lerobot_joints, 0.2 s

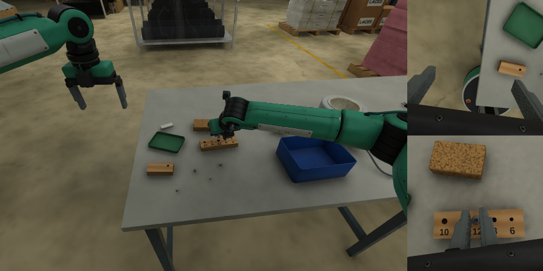R joints 83 32 -93 96 -125 64 -121, 707 -89 911, 53 14 -83, 25 -97 0, 13. L joints 106 44 -93 88 101 -98 45, 640 269 1097, 0 0 -100, 0 -100 0, 110. Torso joints 614. Camera 140 -3 1411, 74 -3 -67, -5 -100 0
{"right_j1.pos": 83.2, "right_j2.pos": 31.7, "right_j3.pos": -93.4, "right_j4.pos": 96.3, "right_j5.pos": -125.2, "right_j6.pos": 64.0, "right_j7.pos": -121.3, "right_grip.pos": 12, "left_j1.pos": 105.7, "left_j2.pos": 43.9, "left_j3.pos": -93.4, "left_j4.pos": 88.4, "left_j5.pos": 101.1, "left_j6.pos": -97.7, "left_j7.pos": 44.9, "left_grip.pos": 100, "t1.pos": 613.6}

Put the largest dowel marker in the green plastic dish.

{"right_j1.pos": 83.5, "right_j2.pos": 31.6, "right_j3.pos": -93.2, "right_j4.pos": 96.3, "right_j5.pos": -124.8, "right_j6.pos": 64.4, "right_j7.pos": -121.4, "right_grip.pos": 8, "left_j1.pos": 105.7, "left_j2.pos": 43.9, "left_j3.pos": -93.4, "left_j4.pos": 88.3, "left_j5.pos": 101.1, "left_j6.pos": -97.7, "left_j7.pos": 44.9, "left_grip.pos": 100, "t1.pos": 613.5}
